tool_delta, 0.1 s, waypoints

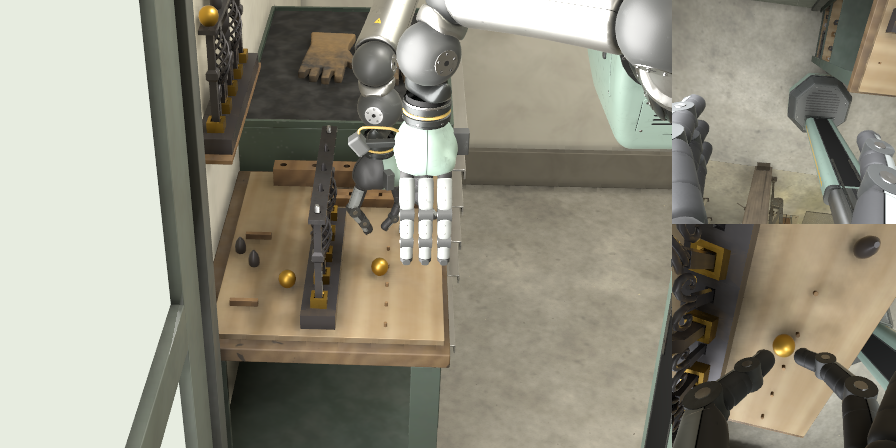R 65 1061 1729, -1 100 0, 94 1 35, 16, tips 0 -17 145, 23 102 129, 0 17 147, -23 102 129. L 106 757 1238, 0 100 0, 3 0 100, 126, tips 0 76 145, 23 -74 147, 0 -74 147, -23 -74 147. Base. Camera 2025, 0 52 85, 100 1 0

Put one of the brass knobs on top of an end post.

R487504516500500517515t500491500i500500499m500508500r500500500 L501500500 B500500499
